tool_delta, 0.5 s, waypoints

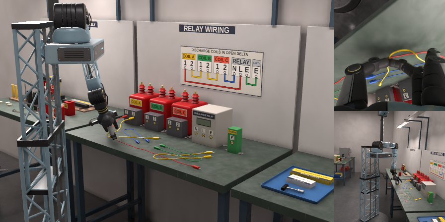R -307 735 2321, 27 92 28, -27 -21 94, 0, tips 0 -12 158, 30 106 172, 0 6 160, -30 97 175. Base. Camera 763, 0 24 97, 100 0 0

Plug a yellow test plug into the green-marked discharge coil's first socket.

R500501500500500499532t500483499i500516488m500521499r500527481 B500500500
